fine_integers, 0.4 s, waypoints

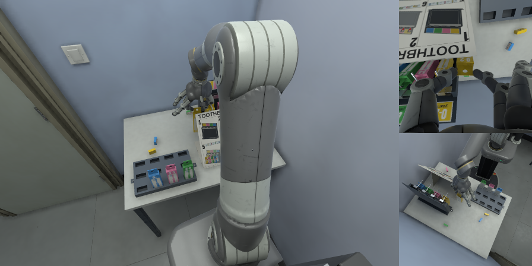R 619 -121 259, 21 -2 -98, 26 96 4, 34, tips 0 -31 176, 30 113 167, 0 27 178, -30 108 169. Base. Head -23 49. Camera 11 126 819, 60 -26 -75, -39 -92 0
61856,-12143,25892,3941,28991,162,3420,0,-3053,17559,3034,11305,16676,0,2696,17778,-3034,10772,16908,0,0,0,-4042,8536

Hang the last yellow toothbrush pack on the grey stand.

61694,-20525,23093,2761,29154,198,1934,0,-2819,17474,3034,11494,16570,0,2277,17626,-3034,10778,16902,0,3,1,-4023,8544
